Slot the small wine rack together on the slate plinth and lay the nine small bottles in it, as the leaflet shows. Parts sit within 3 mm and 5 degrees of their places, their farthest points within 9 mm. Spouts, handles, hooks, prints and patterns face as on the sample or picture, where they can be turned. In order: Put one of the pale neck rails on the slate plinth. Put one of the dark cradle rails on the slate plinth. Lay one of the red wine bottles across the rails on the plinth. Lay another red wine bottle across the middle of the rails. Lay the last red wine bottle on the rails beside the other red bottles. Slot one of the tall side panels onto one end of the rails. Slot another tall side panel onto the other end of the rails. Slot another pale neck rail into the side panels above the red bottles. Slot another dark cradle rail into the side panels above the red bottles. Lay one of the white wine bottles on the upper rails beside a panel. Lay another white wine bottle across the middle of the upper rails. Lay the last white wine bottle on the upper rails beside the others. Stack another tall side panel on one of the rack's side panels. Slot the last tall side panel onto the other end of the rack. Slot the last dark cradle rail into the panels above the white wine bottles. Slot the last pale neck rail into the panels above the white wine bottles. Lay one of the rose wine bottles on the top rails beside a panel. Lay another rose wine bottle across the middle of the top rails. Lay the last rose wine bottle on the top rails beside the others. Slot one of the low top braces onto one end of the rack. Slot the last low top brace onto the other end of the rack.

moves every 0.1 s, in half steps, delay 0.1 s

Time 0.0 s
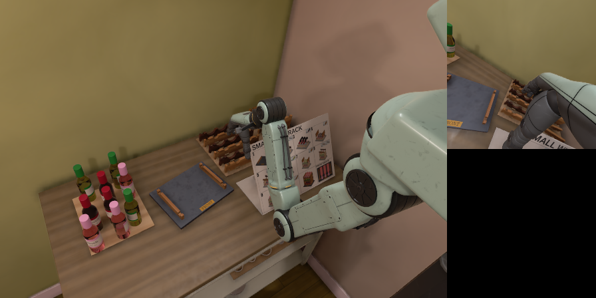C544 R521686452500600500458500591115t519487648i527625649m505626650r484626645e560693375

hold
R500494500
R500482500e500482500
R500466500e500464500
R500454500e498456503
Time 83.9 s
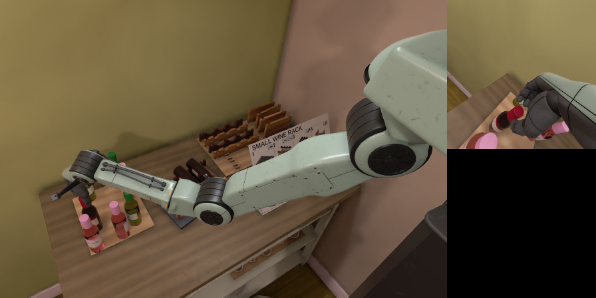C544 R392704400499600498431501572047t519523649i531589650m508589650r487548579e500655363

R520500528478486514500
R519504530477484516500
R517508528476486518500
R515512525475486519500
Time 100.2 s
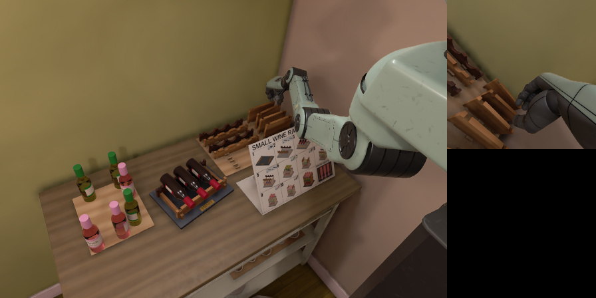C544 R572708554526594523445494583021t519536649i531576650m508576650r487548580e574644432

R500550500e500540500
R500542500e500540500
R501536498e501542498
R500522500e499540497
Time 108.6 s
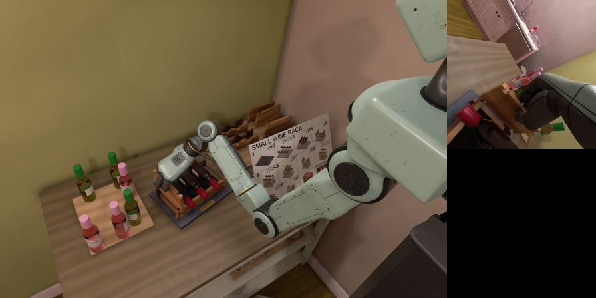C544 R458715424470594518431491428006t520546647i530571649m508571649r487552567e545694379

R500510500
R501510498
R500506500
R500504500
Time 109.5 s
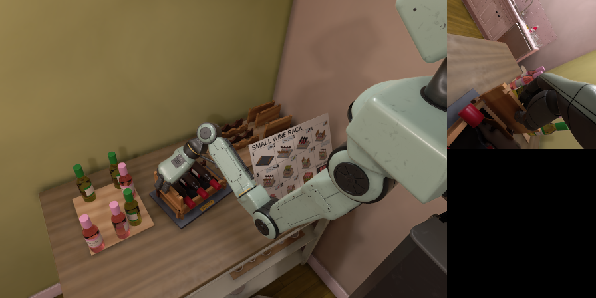C544 R458718424470594518431491428006t520546647i530571649m508571649r487552567e545695378

R502504501
R500506500
R500508500
R500508500
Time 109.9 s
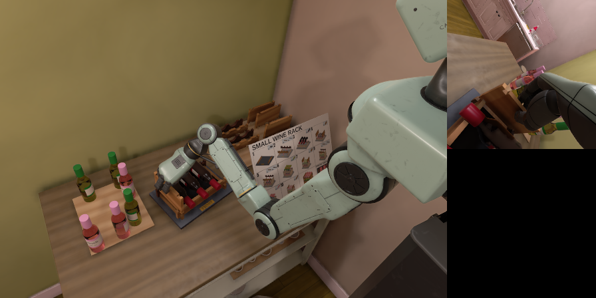C544 R458719425470594518431491428006t520546647i530571649m508571649r487552567e545695378

R500508500t501518493i498489496m500490495
R500508500
R500508500
R501506498
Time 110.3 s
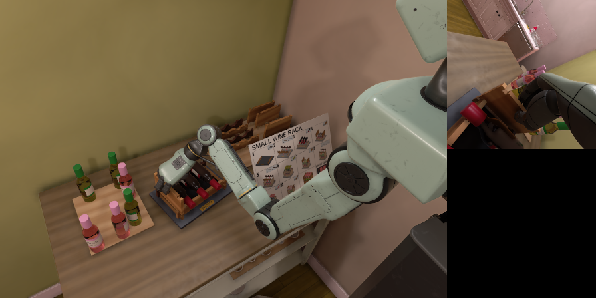C544 R458720425470594518431491428006t519545647i530571649m509571649r487552567e546695378

R503506499
R500506500
hold
hold
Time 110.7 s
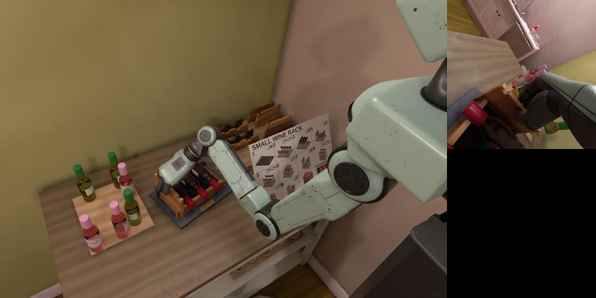C544 R458721425470594518431491428006t519545647i530571649m509570649r487552567e546695377

R500502500
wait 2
Rt501510497i499495498m499495498
R500500500t501500500i500499500m500499500
Rt500499500i500501500m500501500
R500500500
Rt500500499i500501500m500501500
Rt500499500i500501500m500501500
Rt500498500i500503500m500503500
Rt500498500
R500496500t500498500i500501500m500501500r500500501
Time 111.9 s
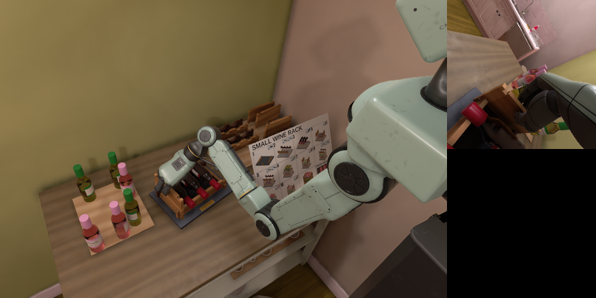C544 R458721425470594518431491428012t519542647i530573649m509573649r487552567e546695377

R500482500t500496500i500501500m500501500r500498505
R502466501500502500500t500496501m500501501r500497508
R510456510497506501500i501501501r500497508
R519452522496512502500t500498501r500499506
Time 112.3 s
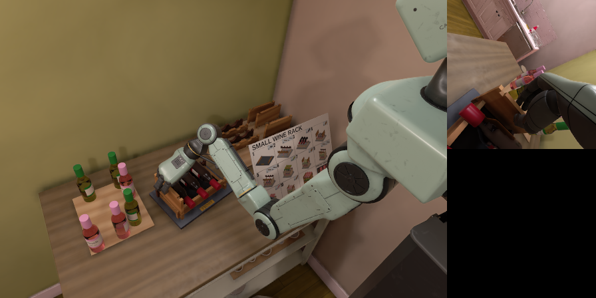C544 R458718425470594518430491429018t519538648i530575649m509575649r487550572e545695378

R537462542493522500500m499500500r500500504
R554476559491530499500r500500503
R564486570491532499500
R567494572491532499500
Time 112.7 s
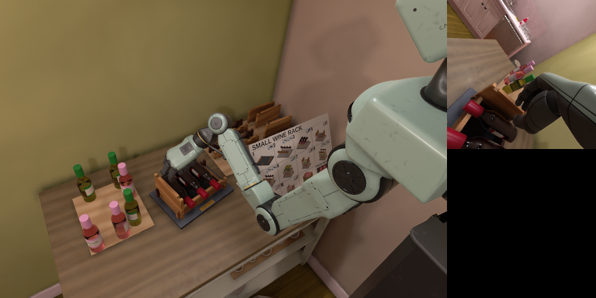C544 R466709433472594518420488441020t519536649i531576650m508576650r487548579e548694381

R567498572492530497500
R567500572492528497500
R569502573494528498500
R569504573494528498500
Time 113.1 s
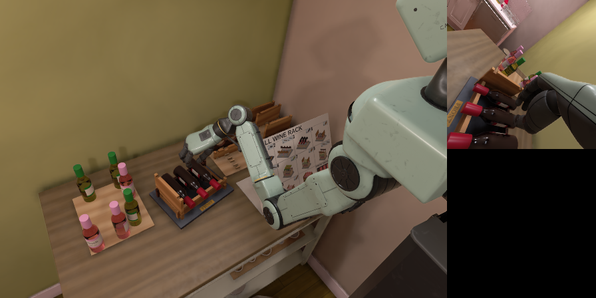C544 R482708450477596517408485463020t519536649i531576650m508576650r487548580e553694386

R569502573494528498500
R569502573494528498500
R568504571495528497500
R568504571495528497500
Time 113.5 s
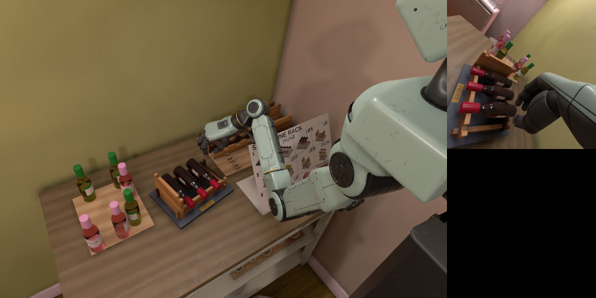C544 R497709466481597516403484484020t519536649i531576650m508576650r487548580e558692391

R570502572496528499500
R570502572496530499500
R570502572494528498500
R570504572494528498500
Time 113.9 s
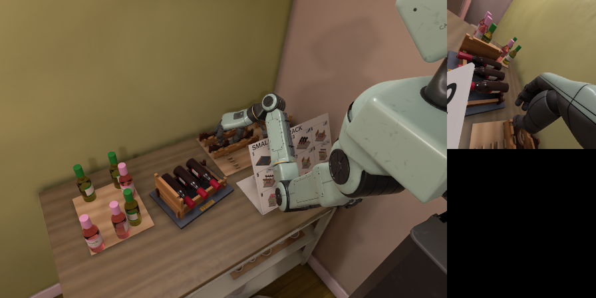C544 R513710482486598515401484507020t519536649i531576650m508576650r487548580e563689398

R571504570497528498500
R571504570497528498500
R571502570496528499500
R571502570496530499500
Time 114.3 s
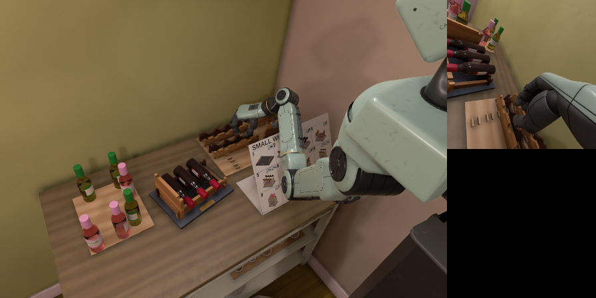C544 R529711498489599513405486528020t519536649i531576650m508576650r487548580e569685406

R571504570497530498500
R571504570497530498500
R571504570496530499500
R571504570496530499500
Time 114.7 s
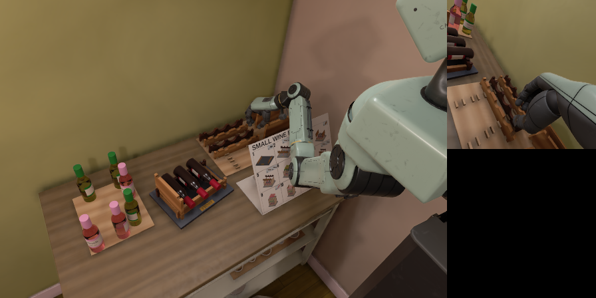C544 R546712514492599510414488550020t519536649i531576650m508576650r487548580e574678414

R571506570497530498500
R571508570497532498500
R567512565497532498500
R563516560497532498500
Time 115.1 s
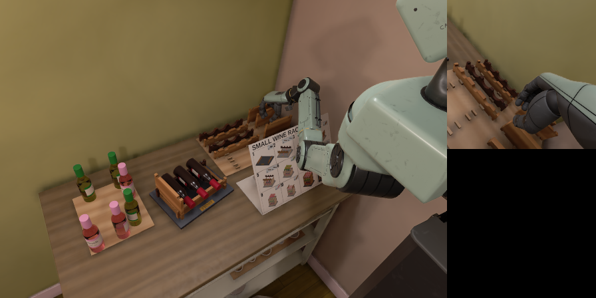C544 R562713530494600507428491569020t519536649i531576650m508576650r487548580e580669423

R549518548498530499500
R534520535498524499500
R516522518
R503522507501504498500
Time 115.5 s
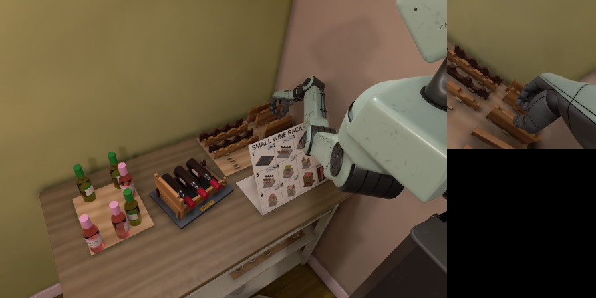C544 R574718540496600504445494583020t519536649i531576650m508576650r487548580e584660430

R497516501
hold
hold
hold
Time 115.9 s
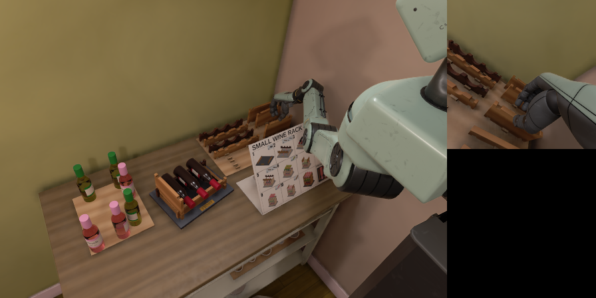C544 R575721541497600505447494584020t519536649i531576650m508576650r487548580e584659431

R498512499
R497522498503500499500
R498526499
R500526500
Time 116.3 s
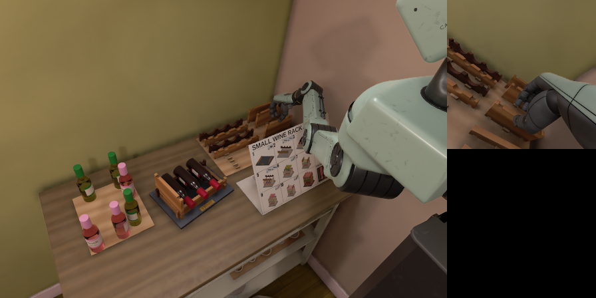C544 R574723541497600506446493584020t519536649i531576650m508576650r487548580e583660430

R501528498
R501526498
R500520500
R499516502
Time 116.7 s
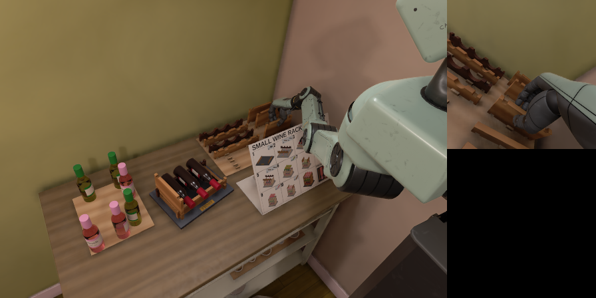C544 R574729541497600506447493584020t519536649i531576650m508576650r487548580e583659431

hold
hold
hold
Rt500502500i500498500m500498500
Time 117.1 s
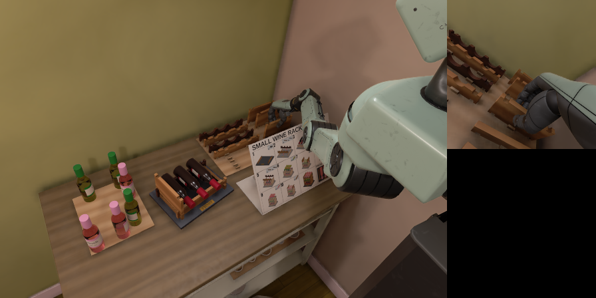C544 R574731541497600506446493584020t519536649i531576650m508576650r487548580e584657432

Rt500505500i500494500m500495500
hold
Rt500505500i500494500m500495500
Rt500504500i500494500m500495500
Rt500499500i500498500m500495500
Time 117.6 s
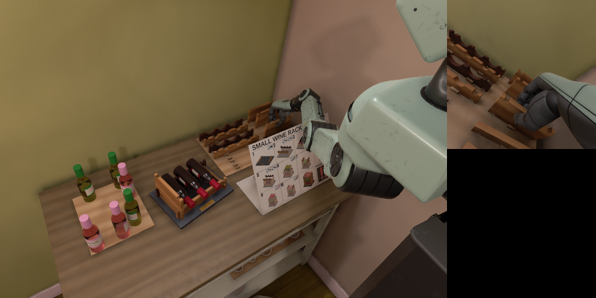C544 R574732541497600506446493584010t519541649i531570650m508571650r487548580e583658432

Rt501505499i499497499m500498499
Rt502515495i498493497m500495497r500501497
Rt503525491i498489496m499492495r500500496
Rt503526490i498488495m499490495
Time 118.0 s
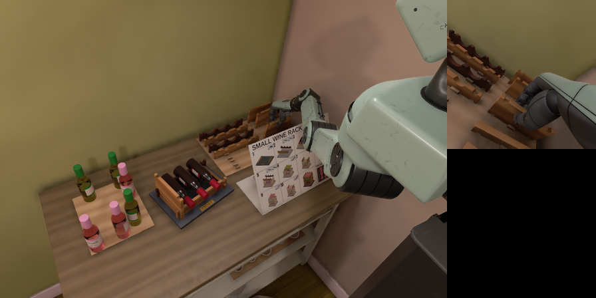C544 R574731541497600506446493584008t519541649i531568650m508569650r487548579e583658432

R500498500i498487495m499489495r500500497
R500484500i497487495r500500497
R500466500r500500497
R500452500r500501497
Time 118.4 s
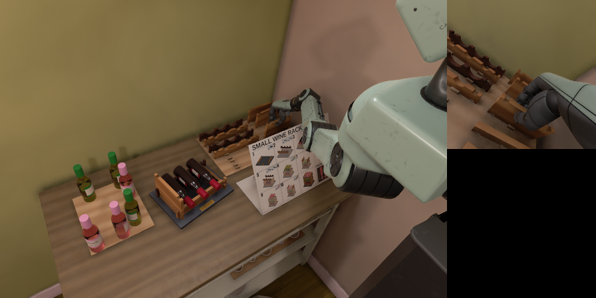C544 R574730541497600506446493584006t519543648i531567650m508569650r487549574e583658431

R500446500r500501497
R500454500
R498468499r500501497
R498484499
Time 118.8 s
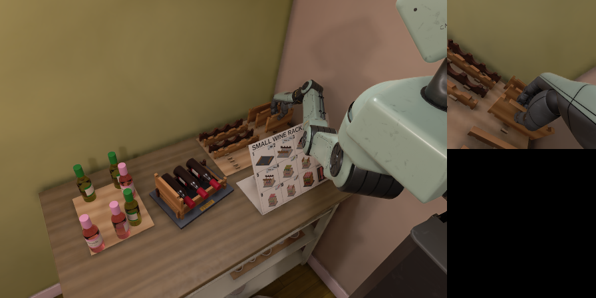C544 R574720541497600506447493584006t519543648i531568650m508568650r487549571e583660430

R500494500
Rr500501498
hold
hold
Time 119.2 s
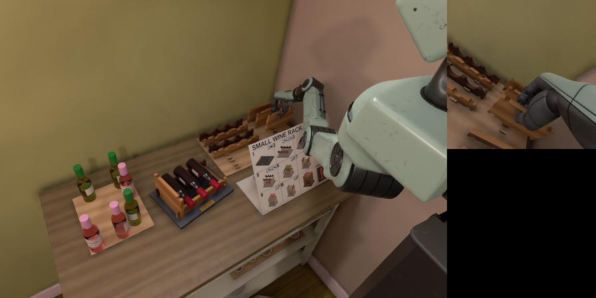C544 R574718541497600506447493584006t519543648i531568650m508568650r487551568e583661430

R500494500
R500482500e500480500
R500466500e500462500
R500452500e500456500
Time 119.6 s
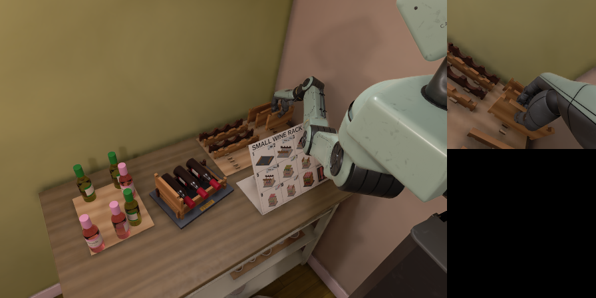C544 R574716541497600506447493584006t519543648i531568650m508568650r487551567e583659430

R499450497e500460500
R498452499e500460500
R500462500e500458500
R500476500e500462500
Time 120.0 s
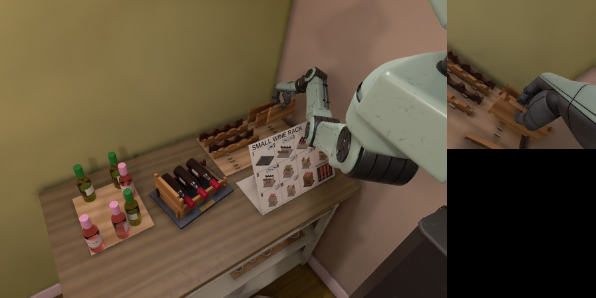C544 R574705541497600506447493584006t519543648i531568650m508568650r487551567e583649430

Re500482500
hold
hold
hold
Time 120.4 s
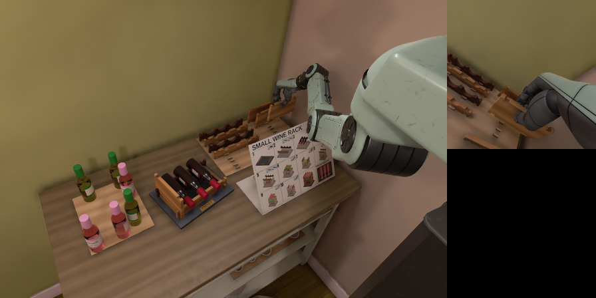C544 R574703541497600506446493584006t519543648i531568650m508568650r487551567e583645430

hold
R491498492500504500500
R480498484500510500500
R466500472500516500500
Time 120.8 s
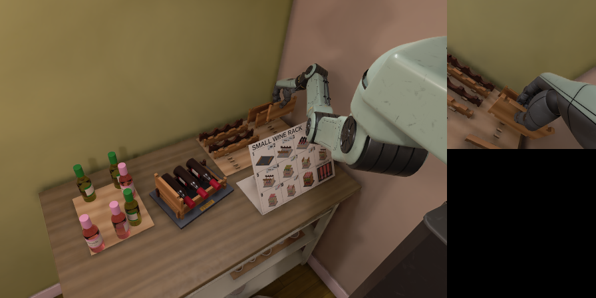C544 R573703540497600506449493585006t519543648i531568650m508568650r487551567e583646429

R457498461500520500500
R446500451498524499500
R439498447498528499500
R434500441500530500500
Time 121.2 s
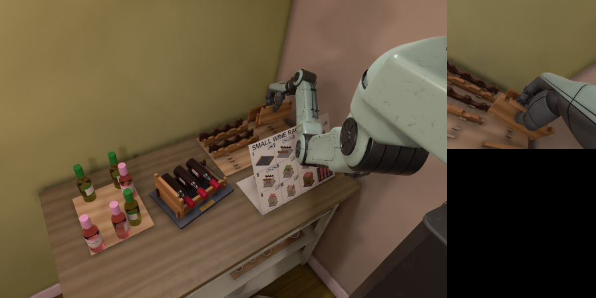C544 R563703531498600506464494593006t519543648i531568650m508568650r487551567e576659418

R427500436500532500500
R424500431498534499500
R424500431498536499500
R422502430498536499500
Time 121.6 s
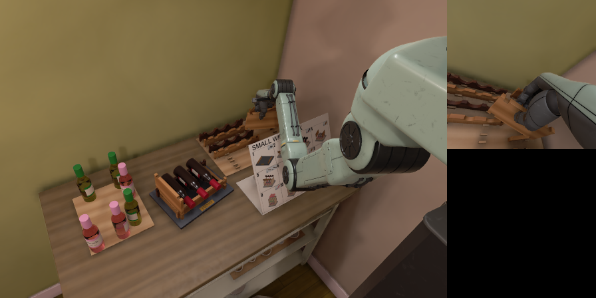C544 R547702516500600507489493599006t519543648i531568650m508568650r487551567e565671403

R422502430498536499500
R422502430498536499500
R422500430498536499500
R422500430498536499500
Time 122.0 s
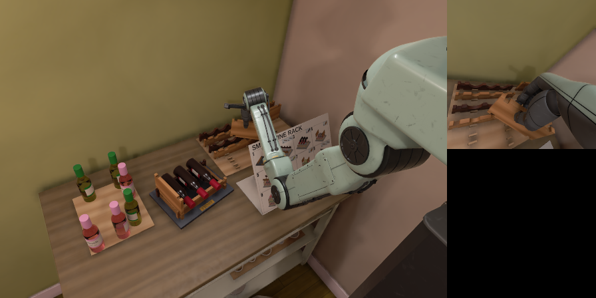C544 R530703500502600507518493598006t519543648i531568650m508568650r487551567e556676391

R422504430498536499500
R421504432498536499500
R421504432498536499500
R425506432498536499500
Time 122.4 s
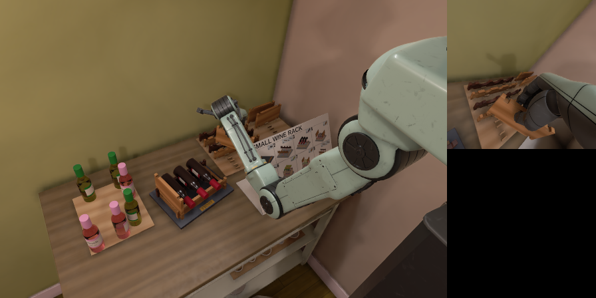C544 R513703484504600507545492589006t519543648i531568650m508568650r487551567e548677384

R429510434497536498500
R436514442497534498500
R447518454498530499500
R464526468497524501500
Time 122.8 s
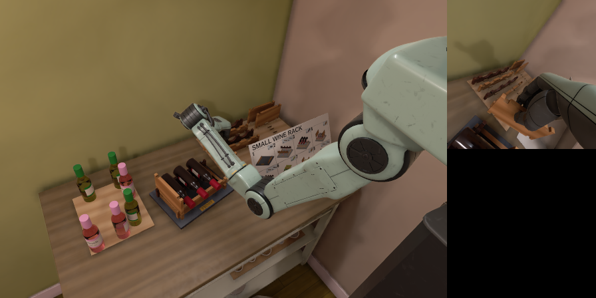C544 R498706471506600506567491574006t519543648i531568650m508568650r487551567e537675383

R481532482497514501500
R492532494498506499500
R498528499
R498520499
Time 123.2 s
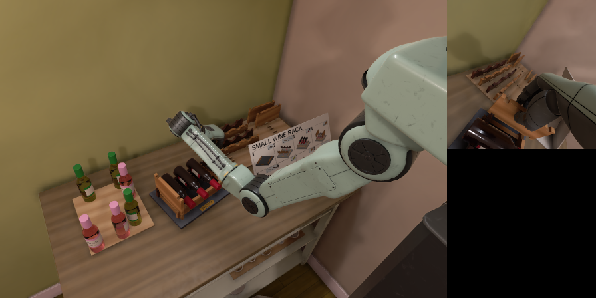C544 R494713467507600505574491567006t519543648i531568650m508568650r487551567e533673383

hold
R500500500t502524491m499488494r500501500
hold
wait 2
R500504500
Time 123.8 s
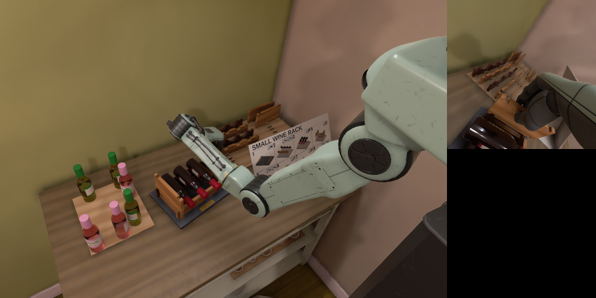C544 R494715467507600505574492567006t519543648i531568650m507568650r487552567e533673383

R500508500497500501500
R500508500
R500506500
R500508500
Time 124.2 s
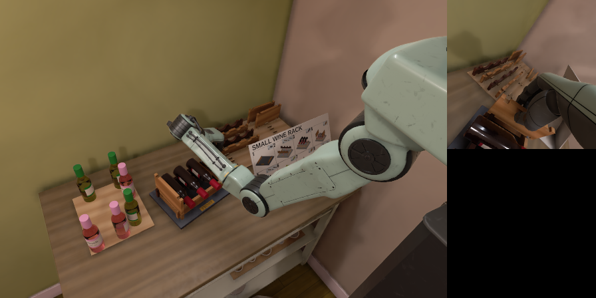C544 R494716467507600503574493567006t519543648i531568650m507568650r487552567e533673383

R500510500
R500508500
hold
hold
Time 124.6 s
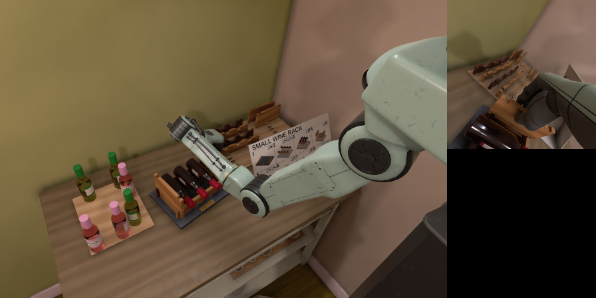C544 R494718467507600503574493567006t519543648i531568650m507568650r487552567e533673383

hold
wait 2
R501502498503502499500
R501504498
R500506500500500500500
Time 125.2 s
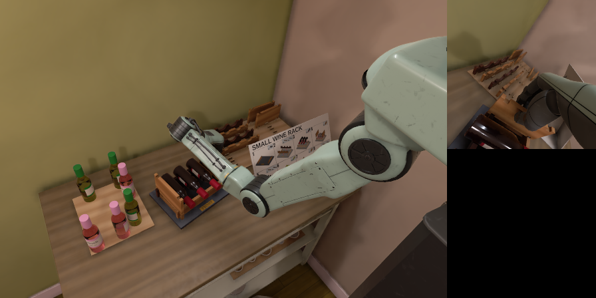C544 R494719467507600504574492567006t519543648i531567650m507568650r487552567e533673383

R500508500
R501510498
R501510498
R501508498
